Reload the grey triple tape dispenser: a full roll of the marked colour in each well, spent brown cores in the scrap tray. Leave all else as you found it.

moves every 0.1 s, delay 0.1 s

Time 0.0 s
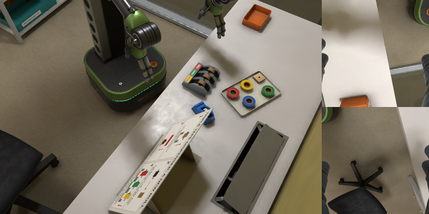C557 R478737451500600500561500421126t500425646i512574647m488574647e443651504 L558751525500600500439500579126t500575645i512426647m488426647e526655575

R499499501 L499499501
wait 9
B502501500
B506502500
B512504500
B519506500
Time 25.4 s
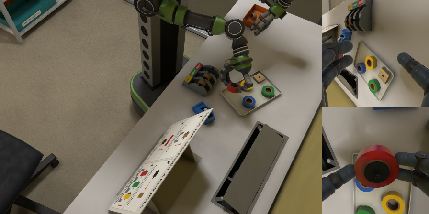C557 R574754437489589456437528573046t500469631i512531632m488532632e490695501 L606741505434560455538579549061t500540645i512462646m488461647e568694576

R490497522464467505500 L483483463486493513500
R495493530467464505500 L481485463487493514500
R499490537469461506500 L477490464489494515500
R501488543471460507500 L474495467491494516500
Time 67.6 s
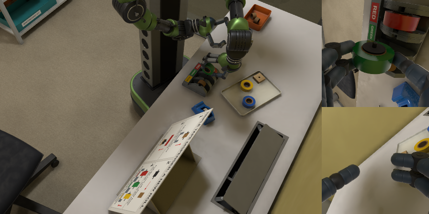C557 R576745499582502443453560435038t500472629i512527630m488527630e471692488 L552753461446578533568563462042t500530644i512465646m488475646e576689536

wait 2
L500513501500499500500
L499525501
L499533501
L500531501
L500525501
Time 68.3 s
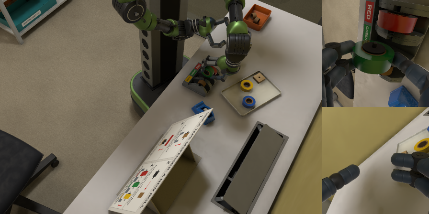C557 R576745499582502443453560435038t500472629i512527630m488527630e471692488 L552760461446578533568563462042t500530644i512465646m488475646e575689534

L500519501
L500515501
L500512502
hold
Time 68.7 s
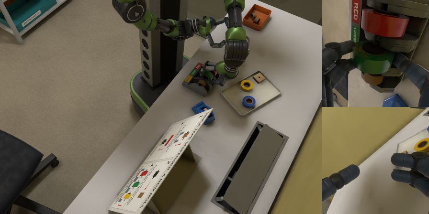C557 R576745499582502443453560435038t500472629i512527630m488527630e471692488 L552766461446578533568563462042t500530644i512465646m488475646e575688533

L500504501
L500501501
hold
hold
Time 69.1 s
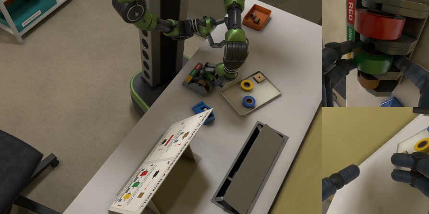C557 R576745499582502443453560435038t500472629i512527630m488527630e471692488 L552768461446578532568563462042t500530644i512465646m488475646e575688532

hold
hold
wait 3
L500499502t500496499i500508498m500499500
L499498502t500501500i500501500m500499500
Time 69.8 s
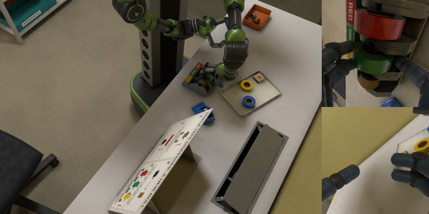C557 R576745499582502443453560435038t500472629i512527630m488527630e471692488 L552768462446578532568563462043t500530644i512465646m488475646e575688532

Lt500502500i500499500m500498500
L499498502t500503500i500497500m500497500
L499498502t500503500i500496500m500495500
L500497502t500506500i500494500m500488500
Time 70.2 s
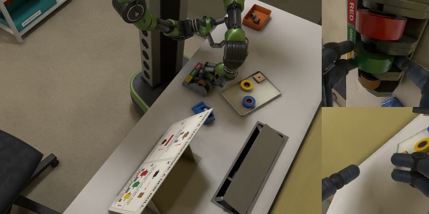C557 R576745499582502443453560435038t500472629i512527630m488527630e471692488 L552768462446578532568563462047t500533644i512463646m488474646e575688533

L504491499t500506500i500497500m500487500
L509483495t500504501i500501500m500490501
L511472494t500502501m500496501
R501500501 L508464493t500496501i500504500m500504501
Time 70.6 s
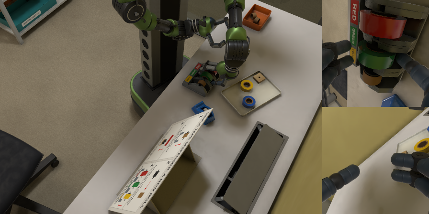C557 R576745499582502443453560435038t500472629i512527630m488527630e471692488 L553765461446578532568563462061t500538645i512460646m488461646e576688533

L497463490500501499500i500511500m500511500
L486468486500503498500t500495500i500505500m500505500
L476480483500505499500t500495500i500505500m500505500
L473492484499507501500t500499500i500501500m500501500
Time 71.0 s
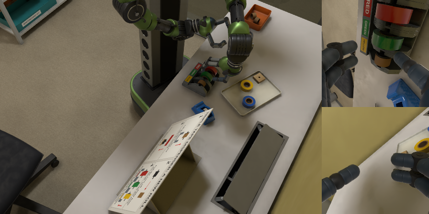C557 R576745499582502443453560435038t500472629i512527630m488527630e471692488 L551754457448579533568562461049t500533646i512468647m488468647e575687530

L479499489499506502500t500496499i500504499m500504499
L487501494t500497500i500503500m500503500
Lt500496500i500502500m500503500
Lt500492498i500505499m500506499
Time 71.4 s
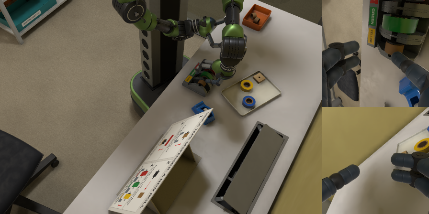C557 R576745499582502443453560435038t500472629i512527630m488527630e471692488 L546754454448578535565563457042t500530645i512470646m488471646e573685527

Lt500500501i500501500m500500501
Lt500502500m500499500
L500502501
L503513499
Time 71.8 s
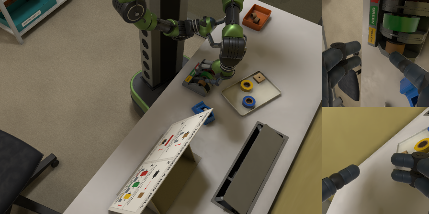C557 R576745499582502443453560435038t500472629i512527630m488527630e471692488 L546754454448578535565563457040t500529645i512472646m488472647e573685526

L506525497
L506532497500500501500
L504533499
L499528502
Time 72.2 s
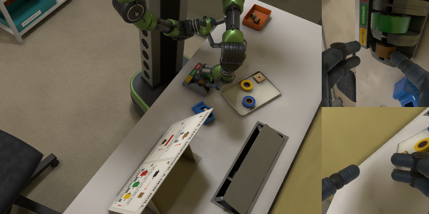C557 R576745499582502443453560435038t500472629i512527630m488527630e471692488 L547761453448577536564563457041t500530645i512472646m488472646e573684524

L496521505t500497500i500503500m500504500
L495513505t500489500i500511500m500512500
Lt500489500
Lt500489500i500511500m500512500
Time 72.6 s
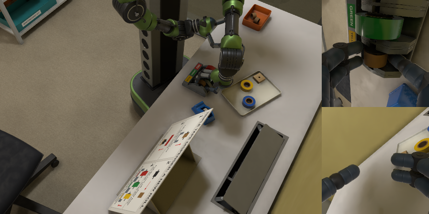C557 R576745499582502443453560435038t500472629i512527630m488527630e471692488 L546768453447577536564563457029t500523646i512478647m488478647e573683521

Lt500499499i500501499m500502499
Lt500494497i500505498m500506497
Lt500489495i500508496m500510495
Li500510497
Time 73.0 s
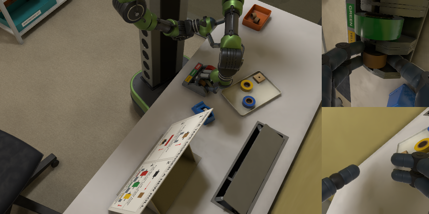C557 R576745499582502443453560435038t500472629i512527630m488527630e471692488 L546768453447577535564563457028t500523645i512478647m488478647e573683521

Lt500489497i500511497m500512497
L498500499t500489497i500510497
L497500497
hold
L498498498
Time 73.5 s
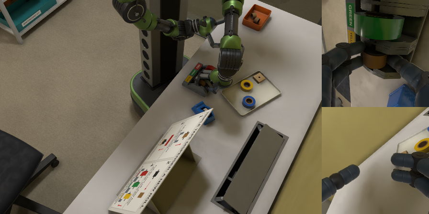C557 R576745499582502443453560435038t500472629i512527630m488527630e471692488 L546768453448577536564563457027t500522645i512478646m488478647e572682521

L499495500
L500490501
L500481501
L500474501
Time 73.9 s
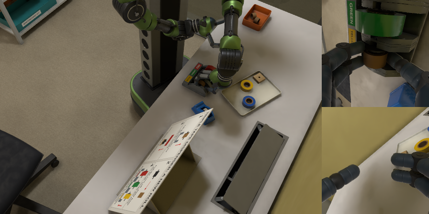C557 R576745499582502443453560435038t500472629i512527630m488527630e471692488 L545767453448577536564563457027t500522645i512478646m488479647e572682521

L500469501
L501467502500498500500
L508466505501492502500
L517467511502483504500
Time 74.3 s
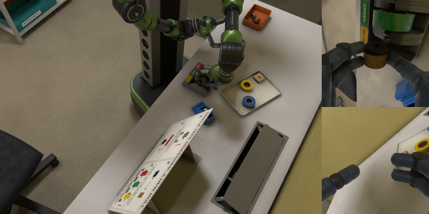C557 R576745499582502443453560435038t500472629i512527630m488527630e471692488 L545757453447578535565563457027t500522645i512478646m488479647e573685525

L528472518503473506500
L536477525503464508500
L543483533503457509500
L547488540502453510500
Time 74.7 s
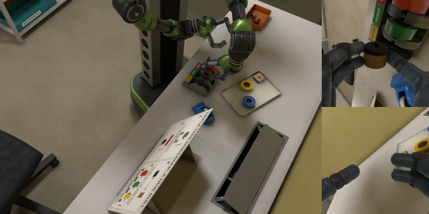C557 R576745499582502443453560435038t500472629i512527630m488527630e471692488 L552750456437574523570567474027t500522645i512478646m488479647e577689534

L549493545501451510500
L549496549499450510500
L549500553498450508500
L548501555498450507500
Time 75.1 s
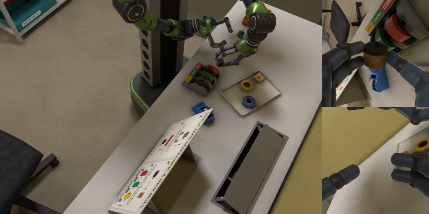C557 R576745499582502443453560435038t500472629i512527630m488527630e471692488 L566747468427567488566574510027t500522645i512478646m488479647e580695558

L545501555498452506500
L540498553499455505500
L531494546499461504500
L522491536500469503500
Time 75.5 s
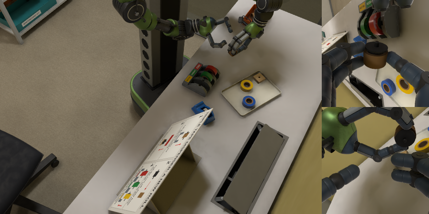C557 R576745499582502443453560435038t500472629i512527630m488527630e471692488 L582747486441561447545579541027t500522645i512478646m488479647e568693587

L513493523500480502500
L507495512
hold
hold
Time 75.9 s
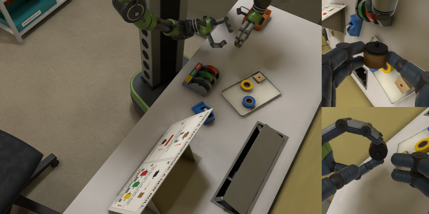C557 R576745499582502443453560435038t500472629i512527630m488527630e471692488 L587744492453560435534580550027t500522645i512478646m488479647e562691593

hold
hold
R507500495500499501500
R515500489
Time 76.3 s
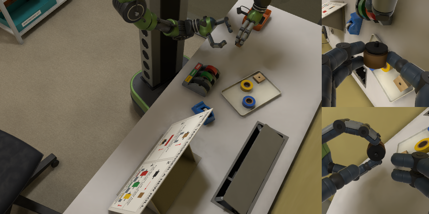C557 R576745499582502443453560435038t500472629i512527630m488527630e471692488 L587744493453560435533580550027t500522645i512478646m488479647e562690593

R519501485500499502500
R519501485
R516501487
R513500490
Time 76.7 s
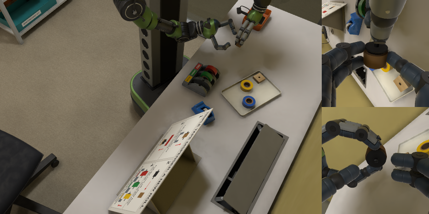C557 R581745496582503443453559435038t500472629i512527630m488527630e471693492 L587744493453560435533580550027t500522645i512478646m488479647e562690593

hold
R504500497t500504500i500496500m500496500
Rt500512500i500488500m500488500
hold
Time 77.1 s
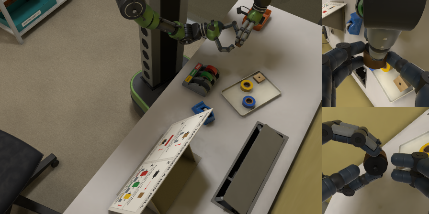C557 R584745493582503444453559434037t500473629i512526630m488527630e472693494 L587744493453560435533580550027t500522645i512478646m488479647e562690593

Rt500512500i500488500m500488500
Rt500501500i500499500m500499500
Rt500503498i500498499m500498499
hold
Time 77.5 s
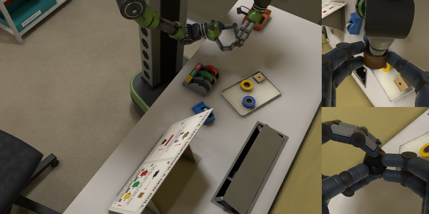C557 R584745493582503444453559435016t500483630i512516631m488516631e472693494 L587744493453560435533580550027t500522645i512479646m488479647e562690593

Rt500505498i500496499m500497499
hold
hold
Rt500504498
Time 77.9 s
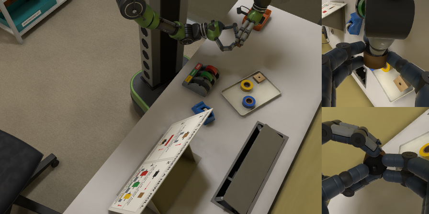C557 R584745493582503444453559435016t500483629i512517631m488516631e472693494 L587744493453560435533580550027t500522645i512479646m488479647e562690593

R498500501
R496499502
R491499506
R486499510t500505498i500496498m500496498 Lm500512496
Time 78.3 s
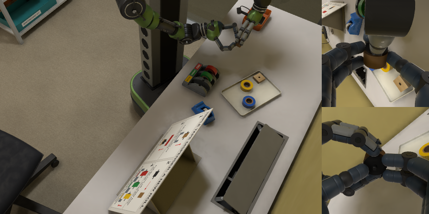C557 R584745494582504444453559435016t500483630i512516631m488516631e472693494 L587744493453560435533580550027t500522645i512479646m488479647e562690593

R481499513
R481500513501500501500 L501501502
R490503502503502506500t500506497 L508506511505501496500
R502507488505503513500i500495498 L517512523510501491500
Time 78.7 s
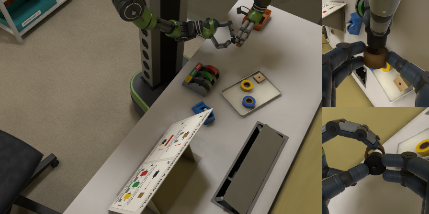C557 R579745497582504444452559435016t500483630i512516631m488516631e470692491 L587744493453560435533580550027t500522645i512479646m488479647e562690593

R515512472510505520500t500507496m500496498 L527515538517503486500
R524515462515505525500m500495498 L534516551522504483500
R528518456522506529500 L538513563527505481500
R527520456525505530500 L539510567530504481500
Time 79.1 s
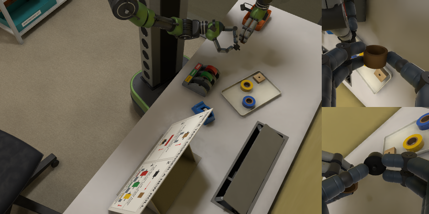C557 R584751487575531442435553445016t500483629i512516631m488516631e464691494 L597750507462579451547562563027t500522645i512479646m488479647e559690593

R521516464523505525500 L532506557526503484500
R514511474518504518500 L523504542520502489500
R509507482513503513500 L516502530514501492500
R506505486511502509500t500508495i500494497 L513502523512500494500
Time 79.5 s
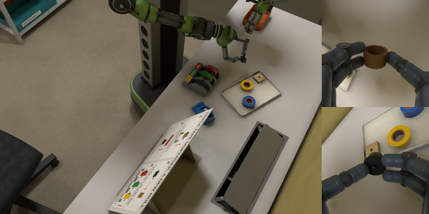C557 R589755479563558448422547458016t500483629i512516631m488516631e464691500 L605752522472591471555540573027t500522645i512479646m488479647e558690593

R506503488509502508500 L512502521510500495500
R506503489509501507500t500509495i500493497m500494497 L511502520510500495500
R508502490509501507500 L511502519510500495500
R508503485511503510500 L515502526513500494500
